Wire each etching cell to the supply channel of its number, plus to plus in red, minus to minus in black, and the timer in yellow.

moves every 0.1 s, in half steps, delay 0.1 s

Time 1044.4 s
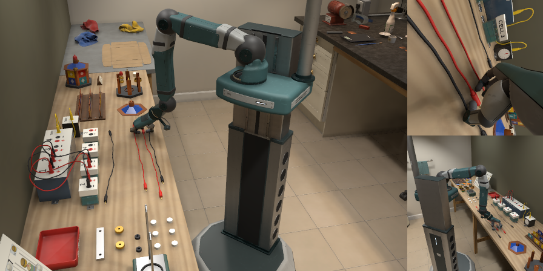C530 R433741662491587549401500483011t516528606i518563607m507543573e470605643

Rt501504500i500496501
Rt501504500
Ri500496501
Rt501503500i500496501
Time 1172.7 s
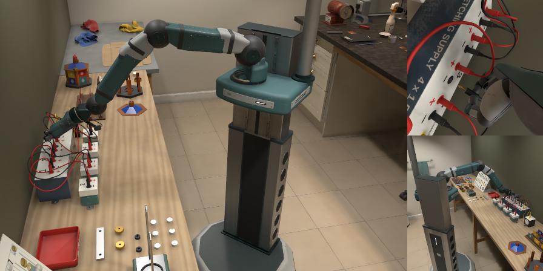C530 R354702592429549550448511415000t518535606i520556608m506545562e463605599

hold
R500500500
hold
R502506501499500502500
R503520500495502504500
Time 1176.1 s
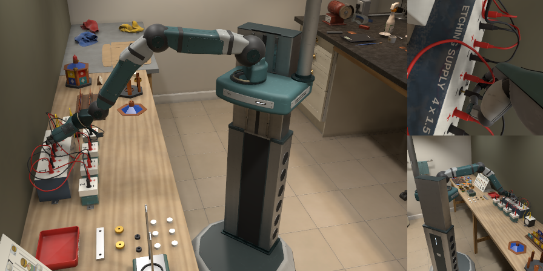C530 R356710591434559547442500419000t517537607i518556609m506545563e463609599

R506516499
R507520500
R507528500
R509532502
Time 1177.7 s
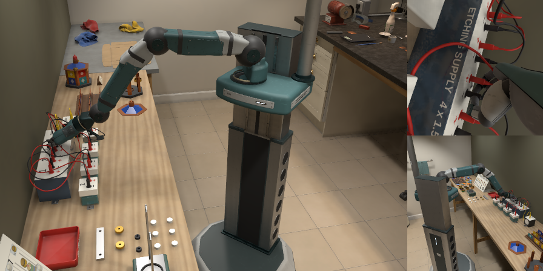C530 R357712591435559547442500419000t516535606i518558607m506543568e462611599

R505478496t502492501i499509500m500501506
R509462494502498501500t501496501i500504501
R513448492t500499500
R518440493t500501500i500499500m500500501
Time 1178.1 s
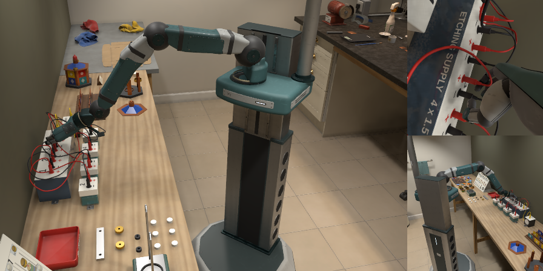C530 R358705590434559546443500418012t518528607i518566608m506544574e464603598

R534436501496502495500
R556438510491506488500t500501500
R571440519488510483500
R576448525486514482500
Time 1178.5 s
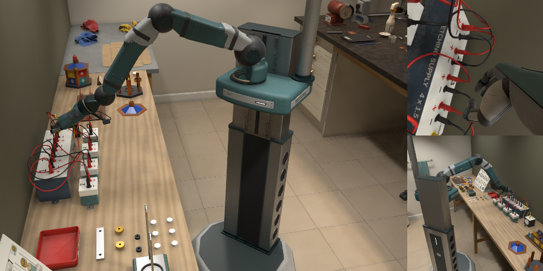C530 R369692591439565545440500420010t518529607i518565608m506543574e470586599

R550468520491510486500
R518490509
hold
R499502502
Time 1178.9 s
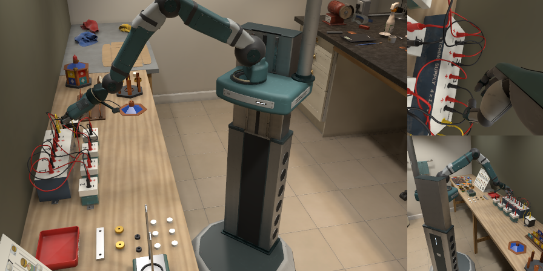C530 R376689593446571545437500423010t518529607i518565608m506543574e474578600

R503494502
R522466504
R542440504t499497500i499503500
R564438508499502502500
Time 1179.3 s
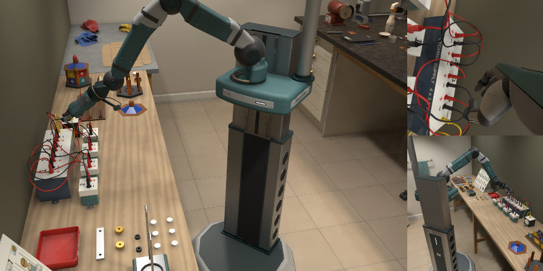C530 R380682594445571545437500423011t518529607i517566608m506543574e478572601

R580454513496502502500t499494500i499505500
R588476516496504502500
R590490518496504502500t499494500i499505500
R592496517496504502500
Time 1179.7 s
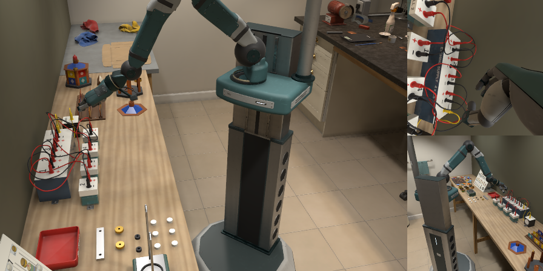C530 R398675596445571544435497424019t517523607i517571608m506544574e488560603

R594498519496504502500t499495500i499505500
R594498519496504502500t499496500i499504500
R587498518494504501500t500497500
R555498514497504500500i500502500
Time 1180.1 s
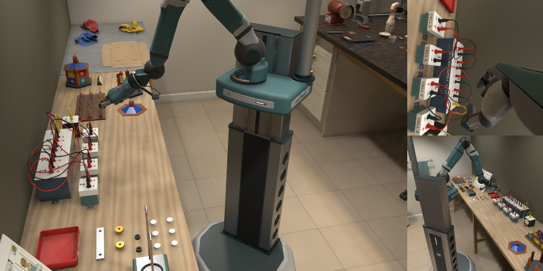C530 R418675600445571543433493426027t516518607i516576608m506544574e496554604

R520500507
hold
hold
hold
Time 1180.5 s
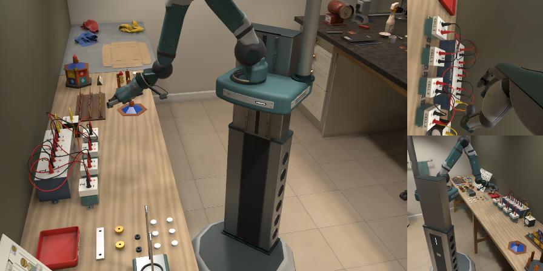C530 R420675600445572543432493427028t516517607i516577608m506544574e497554604

hold
hold
hold
hold
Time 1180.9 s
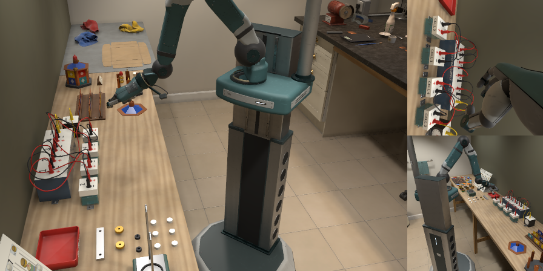C530 R420675601445572544432493427028t516517607i516577608m506544574e497554604

hold
hold
hold
hold
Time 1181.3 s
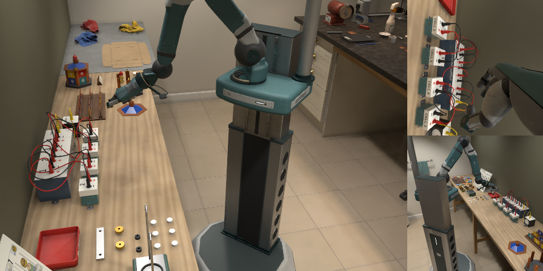C530 R420675601445572544432493427028t516517607i516577608m506544574e497554604

hold
hold
hold
hold
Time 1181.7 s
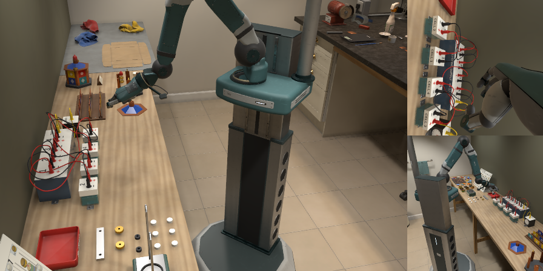C530 R420675601445572544432493427028t516517607i516577608m506544574e497554604

done
